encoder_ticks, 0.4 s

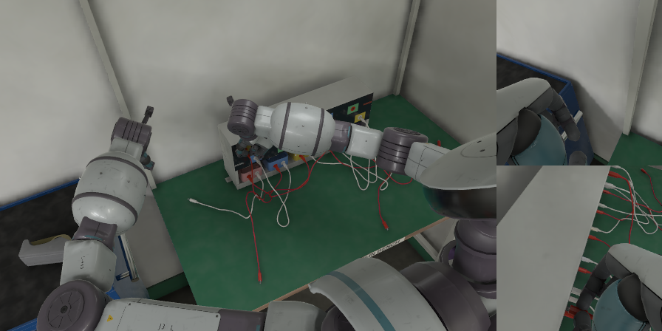R joints 73 10 -64 72 39 -105 152, 807 47 179, 29 37 -88, -8 -91 -41, 0, tips 24 46 133, 27 69 136, 9 56 79. L joints 82 55 -70 90 54 -77 91, 816 389 297, 13 -32 -94, -64 -75 16, 7, tips 24 -39 133, 26 -78 136, 8 -55 93. Torso joints 554. Base. Camera -124 405 1190, 64 -25 -73, -43 -90 -8
2876,2157,1324,2872,2494,856,3781,0,24,46,133,27,69,136,9,56,79,2983,2678,1256,3067,2658,1175,3081,7,24,-39,133,26,-78,136,8,-55,93,554,0,0,2048

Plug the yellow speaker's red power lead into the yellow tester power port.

2882,2150,1324,2849,2493,866,3770,1,27,62,125,30,53,126,9,56,79,2983,2676,1256,3062,2658,1176,3080,7,24,-39,133,26,-78,136,8,-55,92,554,0,0,2048
